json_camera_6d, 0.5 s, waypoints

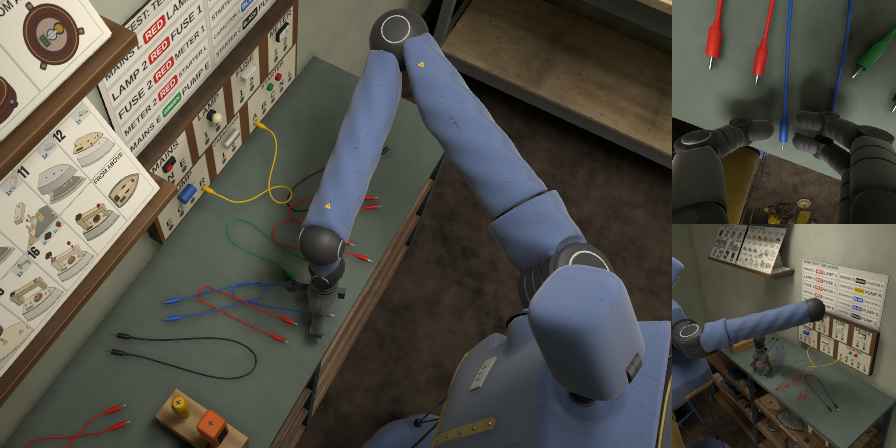R -39 215 1567, -7 49 87, 14 -86 49, 22, tips 0 -23 159, 15 22 160, -15 21 160. Base. Camera 1489, 7 -48 -87
{"arm": {"position": [-0.039, 0.215, 1.567], "rotation": [-0.988, -0.154, 0.003, 0.136, -0.860, 0.491], "gripper": 0.022, "thumb": [0.000, -0.023, 0.159], "index": [0.015, 0.022, 0.160], "middle": [-0.015, 0.021, 0.160]}, "base": [0.000, 0.000, 0.000]}

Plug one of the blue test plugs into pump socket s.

{"arm": {"position": [-0.040, 0.227, 1.577], "rotation": [-0.988, -0.156, 0.001, 0.136, -0.860, 0.491], "gripper": 0.023, "thumb": [0.000, -0.023, 0.159], "index": [0.015, 0.022, 0.160], "middle": [-0.015, 0.022, 0.160]}, "base": [0.000, 0.000, 0.000]}
